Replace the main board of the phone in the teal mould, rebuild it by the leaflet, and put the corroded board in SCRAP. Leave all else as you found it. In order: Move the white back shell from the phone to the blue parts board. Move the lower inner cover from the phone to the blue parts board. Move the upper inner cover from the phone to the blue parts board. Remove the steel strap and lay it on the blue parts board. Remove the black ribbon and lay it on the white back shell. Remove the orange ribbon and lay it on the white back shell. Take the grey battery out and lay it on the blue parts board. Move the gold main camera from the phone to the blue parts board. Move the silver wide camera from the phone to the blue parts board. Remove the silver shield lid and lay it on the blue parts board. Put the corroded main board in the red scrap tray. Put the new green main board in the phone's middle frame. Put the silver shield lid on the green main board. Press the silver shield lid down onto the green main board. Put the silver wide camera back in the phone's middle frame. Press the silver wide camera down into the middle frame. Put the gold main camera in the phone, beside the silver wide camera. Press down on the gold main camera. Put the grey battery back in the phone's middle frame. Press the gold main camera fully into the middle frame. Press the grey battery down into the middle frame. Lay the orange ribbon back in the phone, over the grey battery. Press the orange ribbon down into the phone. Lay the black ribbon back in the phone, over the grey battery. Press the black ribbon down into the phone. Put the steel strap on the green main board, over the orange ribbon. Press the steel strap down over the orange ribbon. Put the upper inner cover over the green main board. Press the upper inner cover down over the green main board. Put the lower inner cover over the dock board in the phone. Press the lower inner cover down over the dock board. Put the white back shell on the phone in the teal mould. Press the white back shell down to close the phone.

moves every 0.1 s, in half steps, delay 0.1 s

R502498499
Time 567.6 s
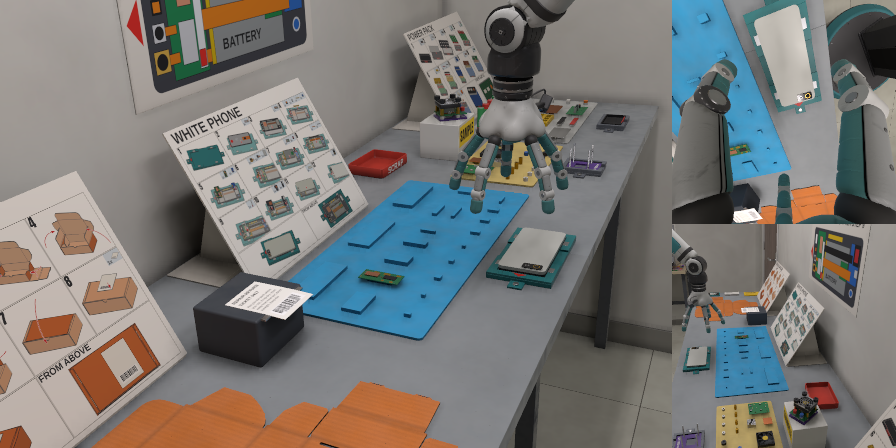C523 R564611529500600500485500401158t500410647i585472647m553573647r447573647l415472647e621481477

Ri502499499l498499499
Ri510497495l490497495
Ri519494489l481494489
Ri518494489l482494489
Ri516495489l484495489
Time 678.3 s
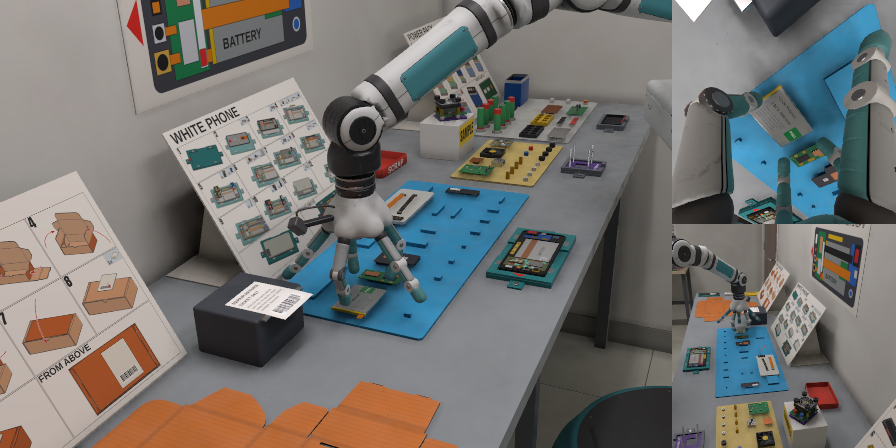C523 R502636506500600501545500589089t500447647i609465633m531543646r469542646l387463629e589531540

Rl499500499
hold
Ri504499496
Rt500498501m501502501r499502501
Rt500488503m507510503r493510503
Rt500476503m515520503r485521503l498499498
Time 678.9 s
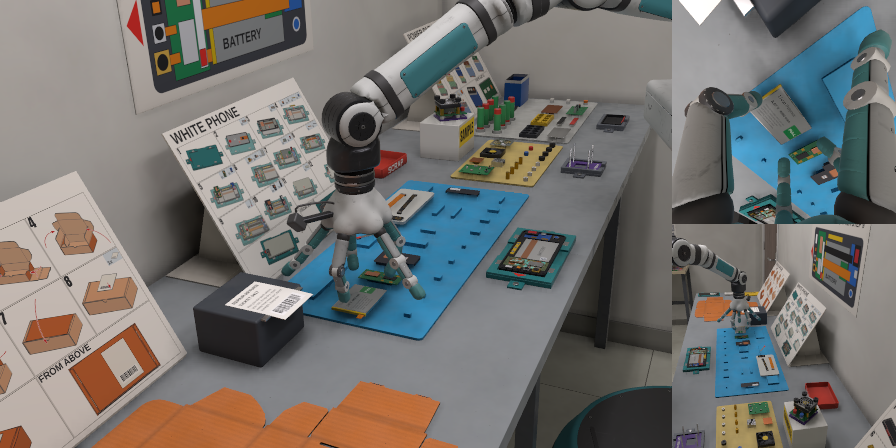C523 R502636506500600501545499589092t500446647i609465633m532544647r468543647l388464631e589530540

Rt500470500i502499498m518525500r482525500
Rt500475497m515521497r485521497
Rt500484496m509512497l500500499
hold
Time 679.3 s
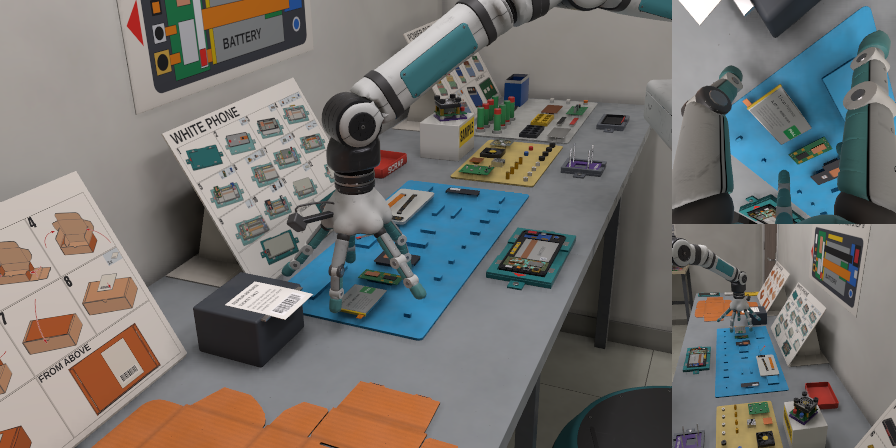C523 R502636506500600501545499589156t500414648i608465634m550569648r450569648l387463629e589531540

Rt500497499i504499496
Rt500501500l497499497
R506498502500498500500t500505501i505499496m499499500r501499500l497499497
R522496504500492500500t500511500m497496500r503496500
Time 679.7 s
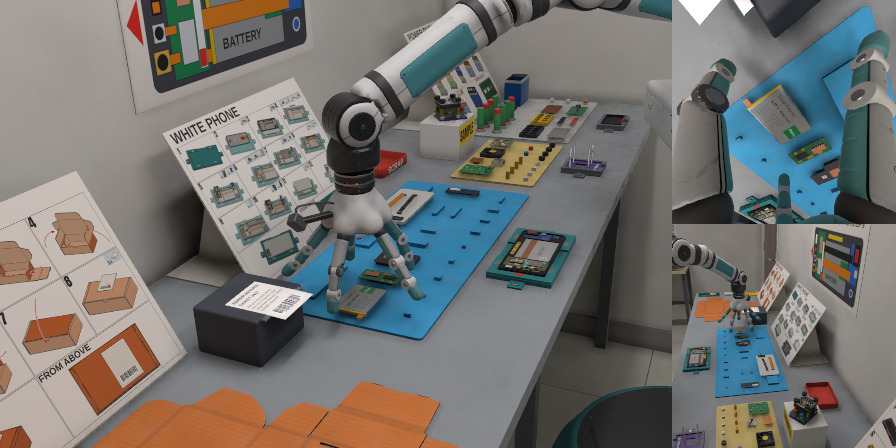C523 R502636506500600501545499589158t500410646i608465633m553572647r448572647l390464632e589531540

R543494508500486500500t500512500m495494500r505493500l497499497
R572492517499478502500t500510500i503499497m494492500r506492500
R594492521499470502500t500507500m494492500r506492500
R610492524500462500500t500506500m494491500r506491500
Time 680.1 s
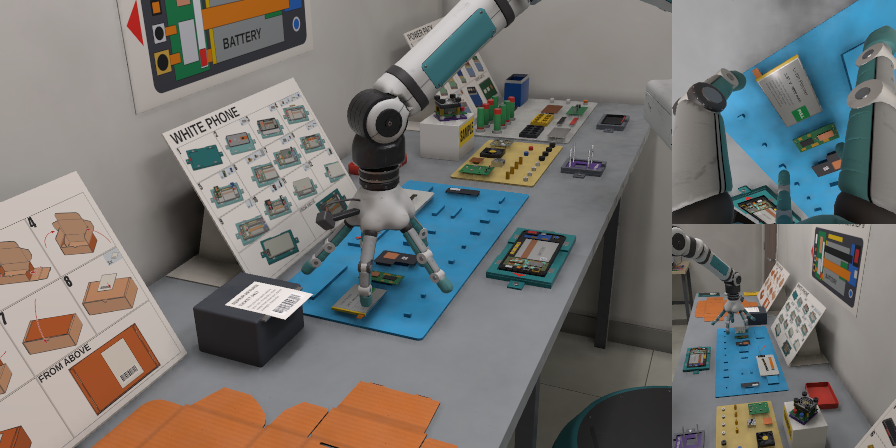C523 R514635508499600500532500595141t500423647i611464631m547565647r454564647l390464632e593520541

R617492526500460500500t500505500m494491500r506491500
R622492525500460500500t500505500m494491500r506491500
R624492526500458500500t500505500m494491500r507491500
R621494527500458500500t500506500m494491500r507491500
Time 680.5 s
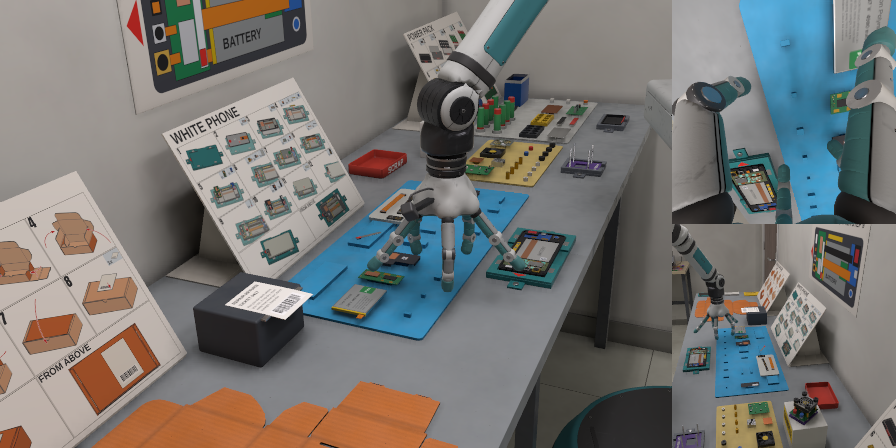C523 R539634513498600500502500600120t500430647i611464631m539554647r461554647l390464632e606502544

R621494527500460500500t500507500m493491500r507491500
R614494525501462498500t500508500m493491500r507491500
R604494522501466498500t500508500m493491500r507490500
R580498517500474500500t500508500m493491500r507490499
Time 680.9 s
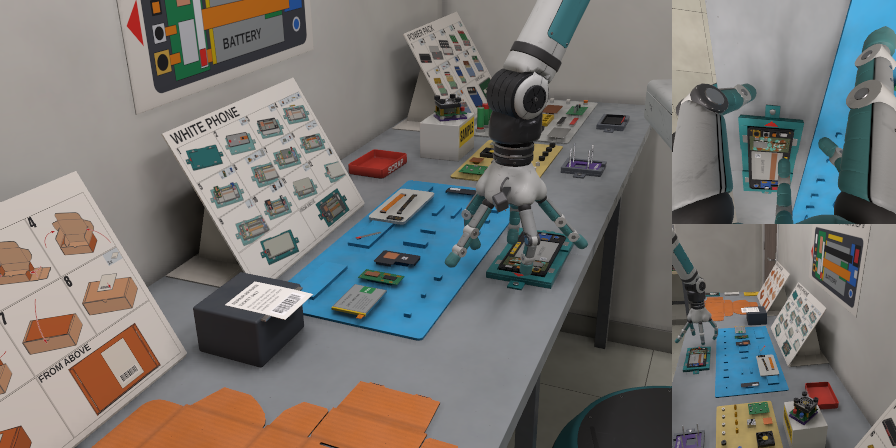C523 R564633519497600499472500596096t500439647i611464631m532544647r469543647l390464632e619489547

R557504512500482500500t500508500m493490496r507490495
R529504506501490498500t500509500m493490492r507490491
R510500503t500510500m493491489r506491488
R501498502500500500500t500511497m494492489r506492490
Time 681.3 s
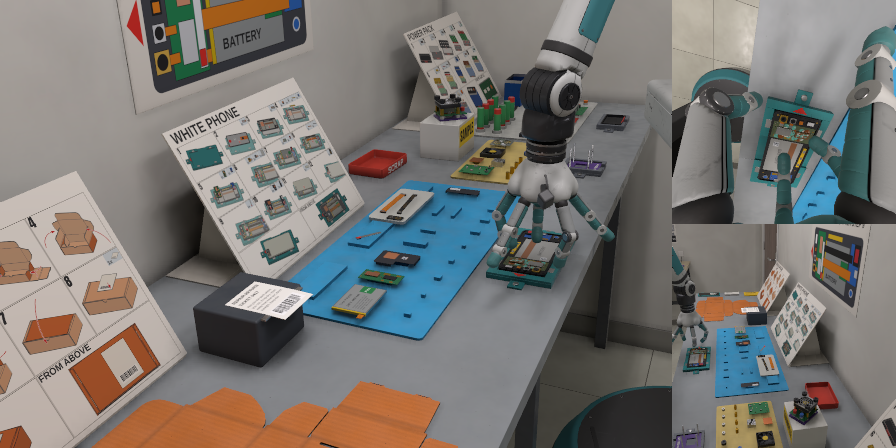C523 R575633521497600499461500592069t500449647i611464631m523531642r478530640l390464632e625485548

Rt500511493m494492493r506492494
Rt500511490m494491497r506491498
Rt500511489m494492499r506491500
Rt500511492m494491499r504494500
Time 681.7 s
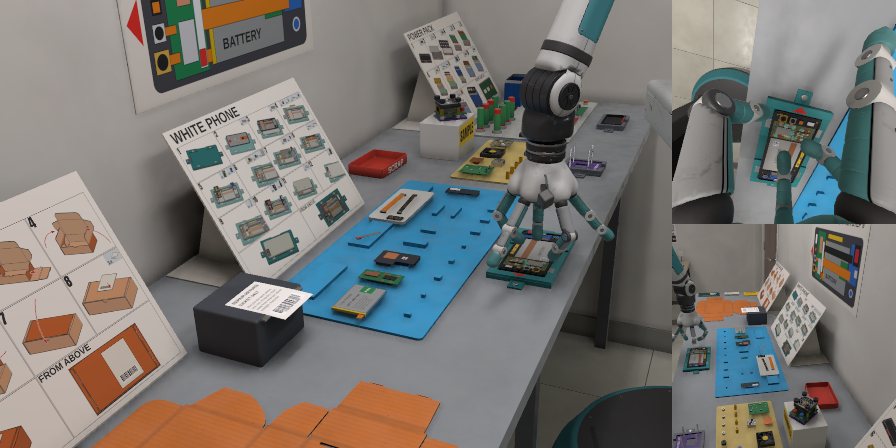C523 R574633521497600499461500592043t500464639i611464631m516522633r485521633l390464631e625485549

Rt500509495m496495499r503496499
Rt500507498m497496499r503496499
Rt500506500m498498500
Rt500505500
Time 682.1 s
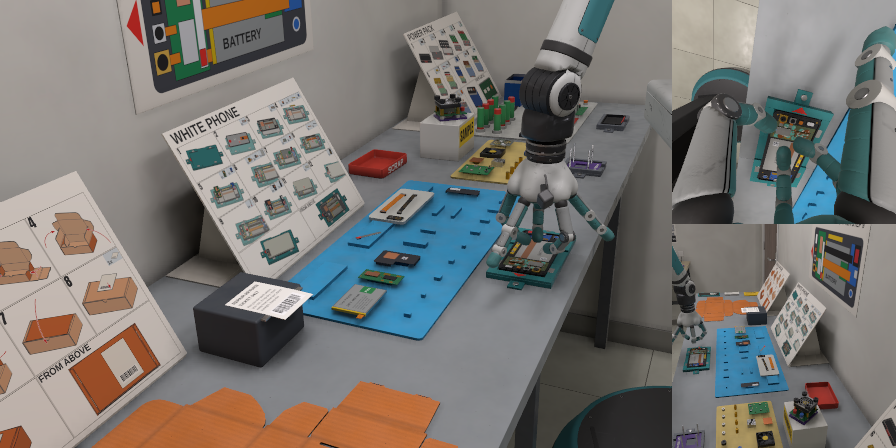C523 R574633521497600499461500592026t500475632i611464631m511515632r489515633l390464631e625485549

Rt500505500
Rt500505500
Rt500501500
Rt500502498i501499499m498497498r502498498l499500499
